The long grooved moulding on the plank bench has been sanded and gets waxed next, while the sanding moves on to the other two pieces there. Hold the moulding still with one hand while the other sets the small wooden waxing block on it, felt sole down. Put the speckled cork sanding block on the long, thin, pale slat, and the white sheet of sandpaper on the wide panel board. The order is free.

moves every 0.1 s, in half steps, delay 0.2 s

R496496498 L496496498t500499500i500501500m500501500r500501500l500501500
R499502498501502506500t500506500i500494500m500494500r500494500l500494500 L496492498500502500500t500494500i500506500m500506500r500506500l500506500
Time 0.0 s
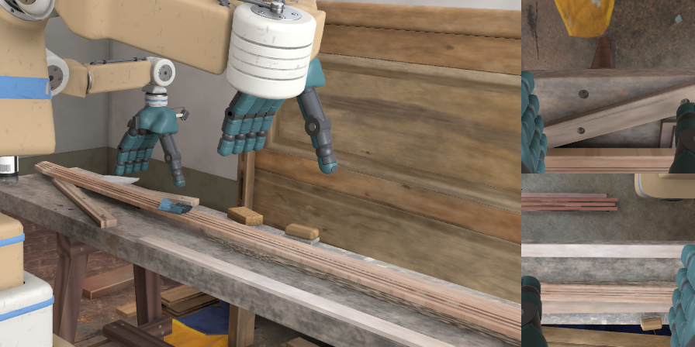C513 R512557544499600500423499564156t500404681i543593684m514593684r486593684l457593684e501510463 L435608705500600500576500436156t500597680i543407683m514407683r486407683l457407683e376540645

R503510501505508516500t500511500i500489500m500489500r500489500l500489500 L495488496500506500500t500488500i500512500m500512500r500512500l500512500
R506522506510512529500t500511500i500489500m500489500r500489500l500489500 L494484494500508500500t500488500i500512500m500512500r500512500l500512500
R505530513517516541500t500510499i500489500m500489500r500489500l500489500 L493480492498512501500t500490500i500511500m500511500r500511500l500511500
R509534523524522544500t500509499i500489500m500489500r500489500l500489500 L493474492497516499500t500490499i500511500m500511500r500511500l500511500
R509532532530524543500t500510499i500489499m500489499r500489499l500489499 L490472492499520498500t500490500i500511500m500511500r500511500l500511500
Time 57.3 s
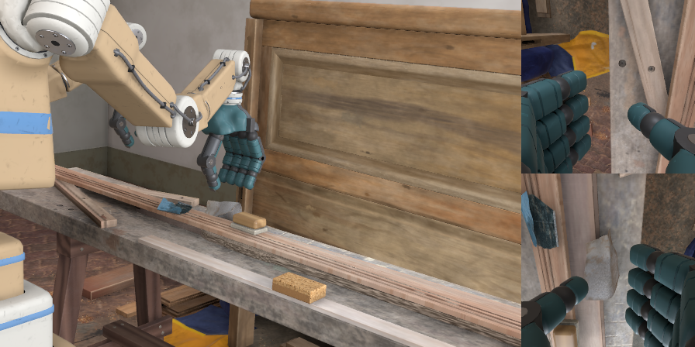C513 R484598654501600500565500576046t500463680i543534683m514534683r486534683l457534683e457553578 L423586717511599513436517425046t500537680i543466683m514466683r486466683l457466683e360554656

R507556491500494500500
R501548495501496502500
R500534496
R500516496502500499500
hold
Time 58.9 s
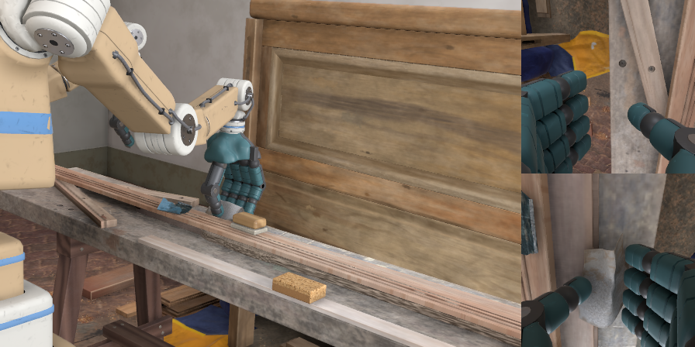C513 R486614654499600499560501580036t500467680i543529683m514529683r486529683l457529683e457556576 L423586717511599513436517425046t500537680i543466683m514466683r486466683l457466683e360554656

Rt500504500i500496500m500496500r500496500l500496500
Ri500496500m500496500r500496500l500496500
Rt500503500i500496500m500496500r500496500l500496500
Rt500503500i500496500m500496500r500496500l500496500
Rt500503501i500496501m500496501r500496501l500496501
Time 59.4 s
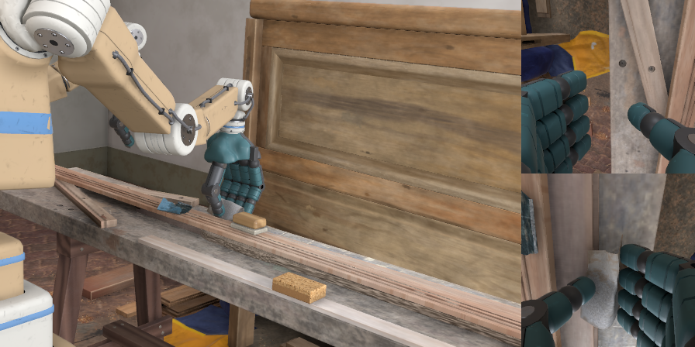C513 R486614654499600499560501580026t500471680i543523683m514523683r486523683l457523683e457556576 L423586717511599513436517425046t500537680i543466683m514466683r486466683l457466683e360554656

Rt500503501i500496501m500496501r500496501l500496501
Rt500504500i500496500m500496500r500496500l500496500
Rt500505500i500494500m500494500r500494500l500494500
Rt500505500i500494500m500494500r500494500l500494500
Rt500505500i500495500m500495500r500495500l500495500
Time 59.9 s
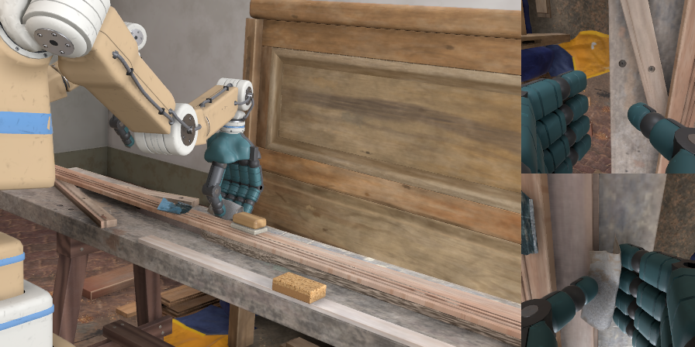C513 R486614654499600499560501580017t500475680i543517684m514517684r486517684l457517684e457556576 L423586717511599513436517425046t500537680i543466683m514466683r486466683l457466683e360554656

Rt500505500i500494500m500494500r500494500l500494500
Rt500505500i500494500m500494500r500494500l500494500
Rt500505500i500494500m500494500r500494500l500494500
Rt500505500i500494500m500494500r500494500l500494500
Rt500506500
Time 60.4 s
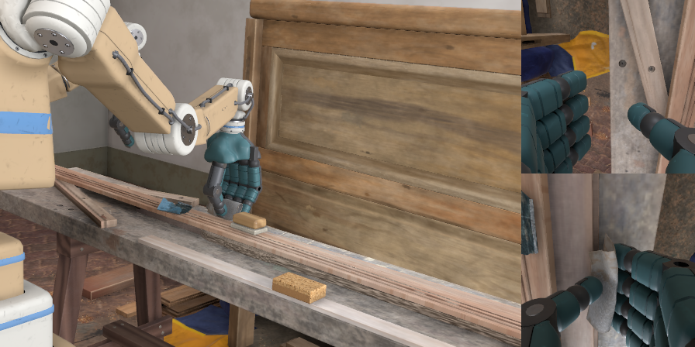C513 R486614654499600499560501580003t500480681i543509684m514509684r486509684l457509684e457556576 L423586717511599513436517425046t500537680i543466683m514466683r486466683l457466683e360554656

Rt500506499
Rt500508497i500496498m500496498r500496498l500496498
Rt500515494i500493497m500493497r500493497l500493497
Rt500520491i500491496m500491496r500491496l500491496
hold
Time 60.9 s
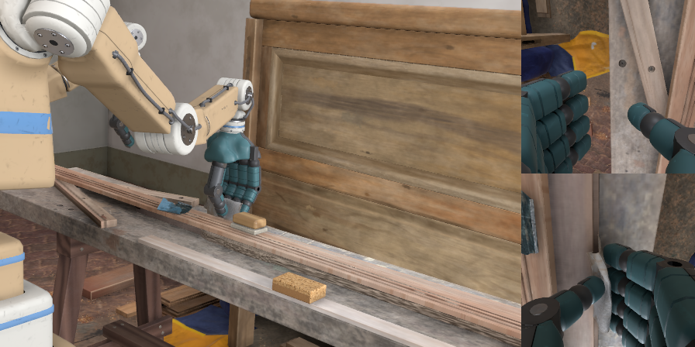C513 R486614654499600499560501580000t500483681i543505684m514505684r486505684l457505684e457556576 L423586717511599513436517425046t500537680i543466683m514466683r486466683l457466683e360554656

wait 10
R500496496
hold
R500492496
R498476497
R500454496
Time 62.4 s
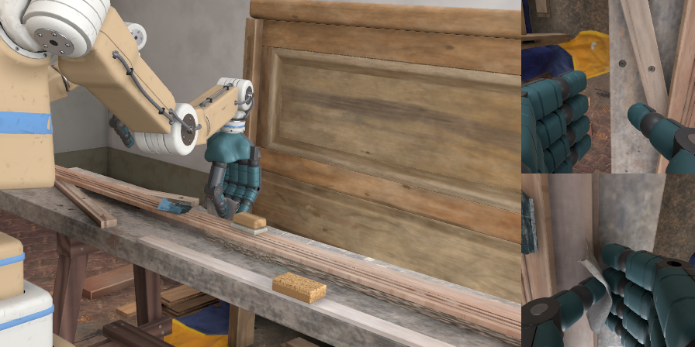C513 R486614653499600499560501580000t500484681i543504684m514504684r486504684l457504684e457556576 L423586717511599513436517425046t500537680i543466683m514466683r486466683l457466683e360554656

R507430489502500499500
R517418478503500498500
R537428457506500499500
R559448439508502498500
R576474428508502498500
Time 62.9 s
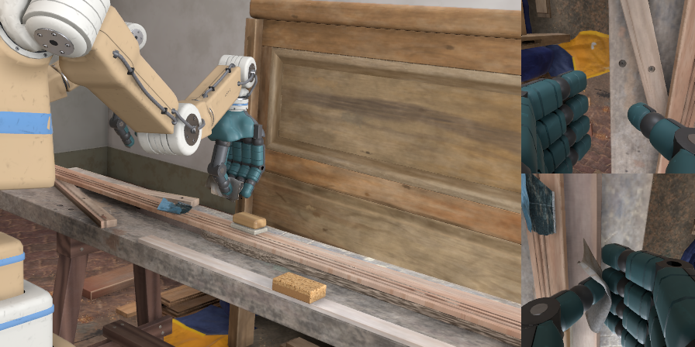C513 R488598651500600502560498580000t500484681i543504684m514504684r486504684l457504684e459556575 L423586717511599513436517425046t500537680i543466683m514466683r486466683l457466683e360554656

R581490424508500498500
R584498425506500499500
R584498425504500500500
R584498425
R584496425
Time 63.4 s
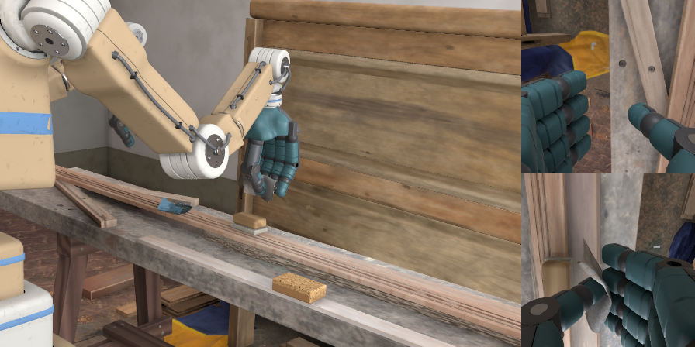C513 R509594632503599510561491579000t500484681i543504684m514504684r486504684l457504684e472563560 L423586717511599513436517425046t500537680i543466683m514466683r486466683l457466683e360554656

R585496427
R585498427
R582498426
R583496428500500500500
R583496428
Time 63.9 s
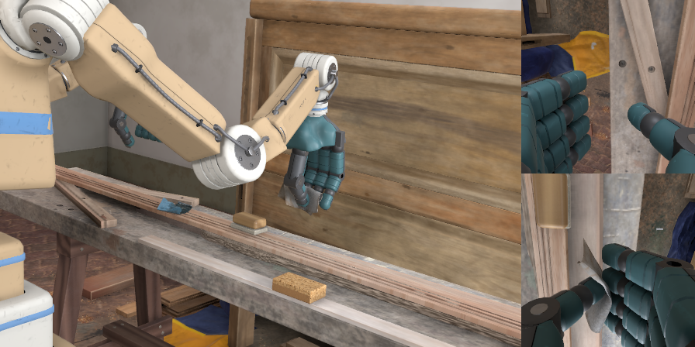C513 R532594612502599510561491579000t500484681i543504684m514504684r486504684l457504684e488561542 L423586717511599513436517425046t500537680i543466683m514466683r486466683l457466683e360554656

R583496428500502500500
R580496427498502501500
R580496427
R579496430499502498500
R580496427496504498500
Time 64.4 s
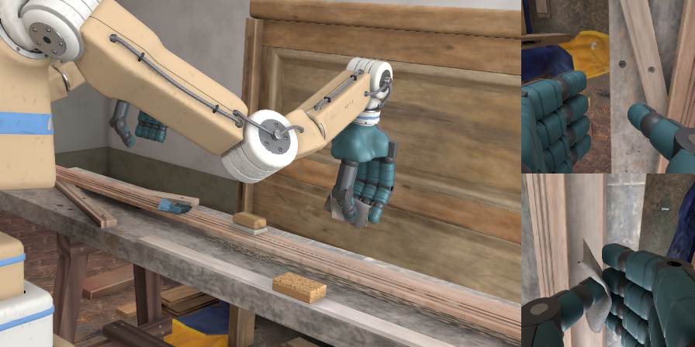C513 R555594593500600509561492579000t500484681i543504684m514504684r486504684l457504684e500553528 L423586717511599513436517425046t500537680i543466683m514466683r486466683l457466683e360554656

R578494428496504498500
R579494430497504495500
R577498429494504494500
R572500425493504492500
R553508420491504493500
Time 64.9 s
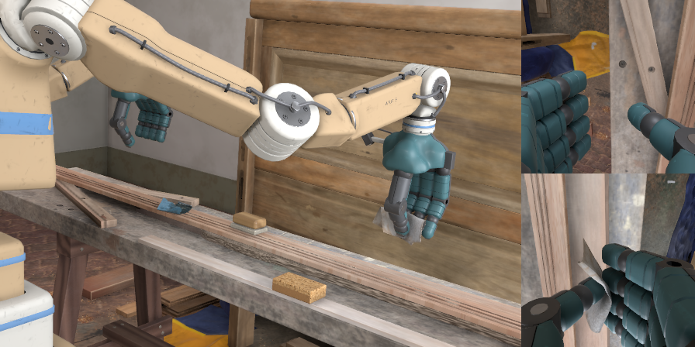C513 R578594573501600507563494577000t500484681i543504684m514504684r486504684l457504684e508541522 L423586717511599513436517425046t500537680i543466683m514466683r486466683l457466683e360554656

R533518418491502493500
R514518434492500495500
R505512453494500494500
R498502478
hold
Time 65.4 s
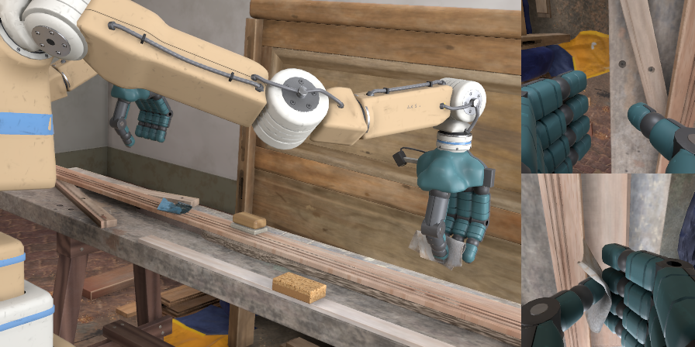C513 R590599553505600501565496576000t500484681i543504684m514504684r486504684l457504684e511535518 L423586717511599513436517425046t500537680i543466683m514466683r486466683l457466683e360554656

hold
hold
R496508505498502501500
R499522510
R498530513
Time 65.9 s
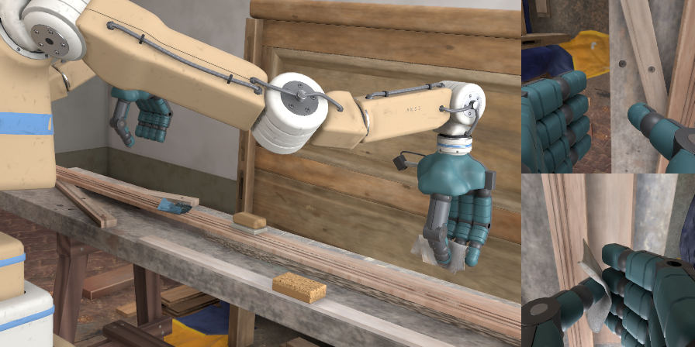C513 R590599552506600500565496576000t500484681i543504684m514504684r486504684l457504684e511537515 L423586717511599513436517425046t500537680i543466683m514466683r486466683l457466683e360554656

R496528509499500498500
R493522500
R490516494
R487510489
R488502491
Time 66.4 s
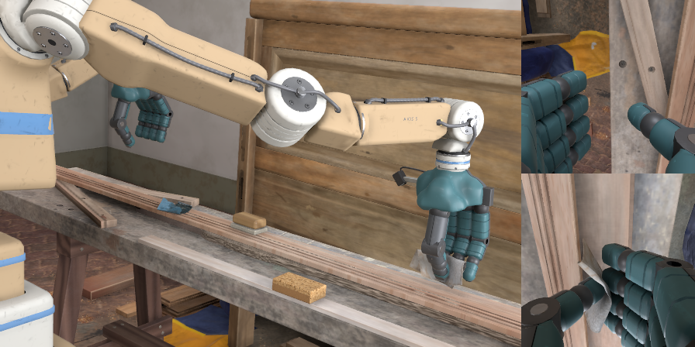C513 R591608554505600498565498576000t500484681i543504684m514504684r486504684l457504684e510535522 L423586717511599513436517425046t500537680i543466683m514466683r486466683l457466683e360554656

R489498493
hold
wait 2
Rt500516493i500494497m500494497r500494497l500494497
Rt500508496i500502499m500502499r500502499l500502499
Rt500499499i500511500m500511500r500511500l500511500
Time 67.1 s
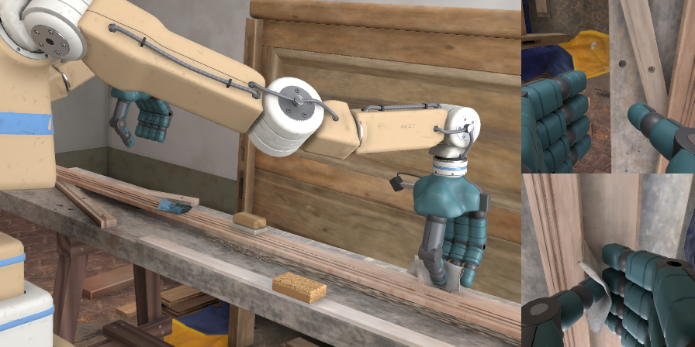C513 R590610553506600499565497576000t500484681i543504684m514504684r486504684l457504684e509539519 L423586717511599513436517425046t500537680i543466683m514466683r486466683l457466683e360554656

Rt500495500i500513500m500513500r500513500l500513500
Rm500513500r500513500
Rm500507500r500507500
Ri500502500m500502500r500502500l500502500
hold
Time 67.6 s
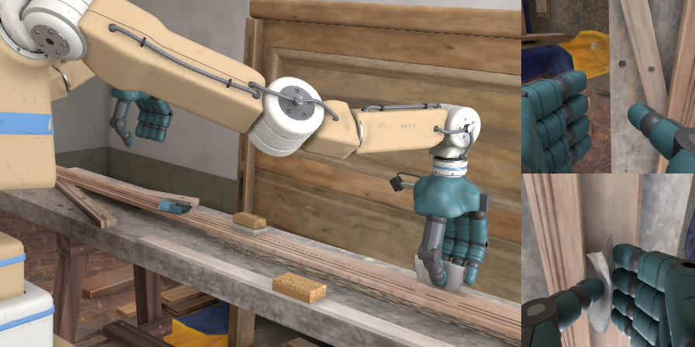C513 R590610553506600499565497576010t500481680i543517683m514517683r486517683l457517683e509539519 L423586717511599513436517425046t500537680i543466683m514466683r486466683l457466683e360554656

hold
hold
Rt500494500i500506500m500506500r500506500l500506500
Rt500489500i500511500m500511500r500511500l500511500
Rt500484500i500516500m500516500r500516500l500516500
Rt500482500i500517500m500517500r500517500l500517500
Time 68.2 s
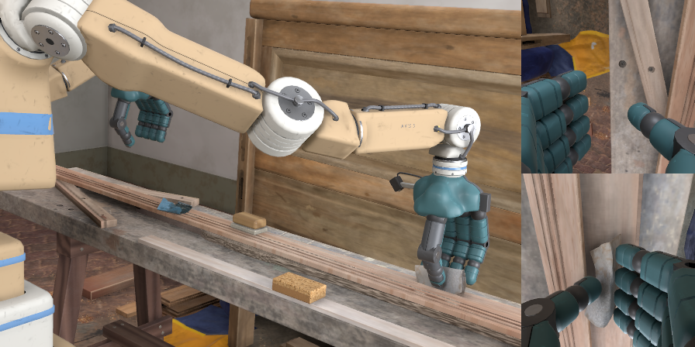C513 R590610553506600499565497576017t500477680i543520683m514520683r486520683l457520683e509539519 L423586717511599513436517425046t500537680i543466683m514466683r486466683l457466683e360554656

hold
hold
hold
hold
hold
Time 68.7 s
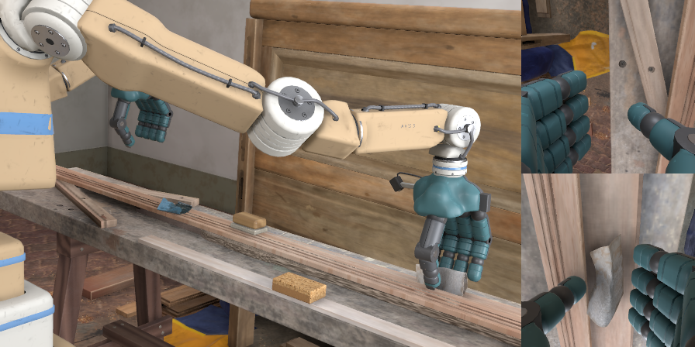C513 R590610553506600499565497576054t500459681i543539684m514539684r486539684l457539684e509539519 L423586717511599513436517425046t500537680i543466683m514466683r486466683l457466683e360554656

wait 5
R495482499
R495462499
R496440498
R496424498
R496410498
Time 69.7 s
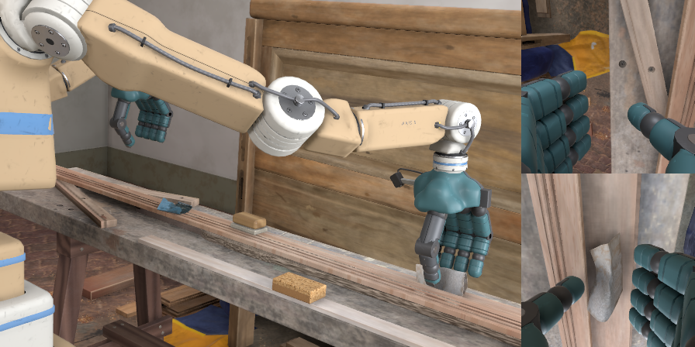C513 R590606553506600499565497576056t500458681i543539684m514539684r486539684l457539684e510538518 L423586717511599513436517425046t500537680i543466683m514466683r486466683l457466683e360554656

R495400499
R495394499
R496394500
R495408499
R495432499
